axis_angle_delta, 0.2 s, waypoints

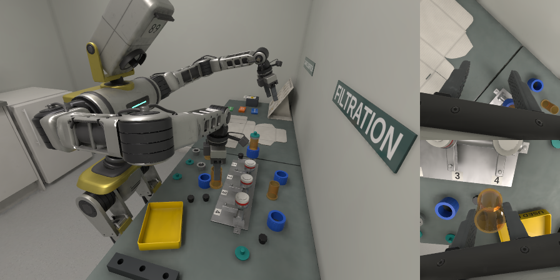R 386 4 176, 0 1 -100, 35 -94 -1, 39. L 526 499 330, 36 21 -91, 50 -87 0, 60. Base. Camera 534 -532 594, -27 84 -46, 95 31 1

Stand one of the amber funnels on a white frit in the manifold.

right position: 5.3 -1.2 1.5; rotation: -0.02 -0.16 -0.99 3.0; gripper: 3.3
left position: 0.0 0.0 0.0
base: 0.0 0.0 0.0
